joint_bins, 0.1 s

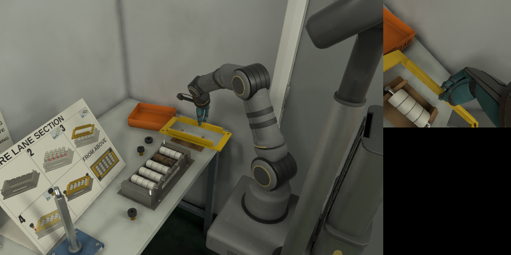R joints 23 24 -8 100 -27 45 78, 437 -266 840, 0 20 -98, 2 -98 -20, 2, tips 12 31 104, 20 45 106, 5 46 104. Torso joints 448. Base. Camera -45 705 1582, 39 -72 -58, -87 -49 3

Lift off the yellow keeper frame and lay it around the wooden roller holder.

127 133 127 130 126 122 132 0 128 128 127 128 128 128 128 129 129 128 128 128 128
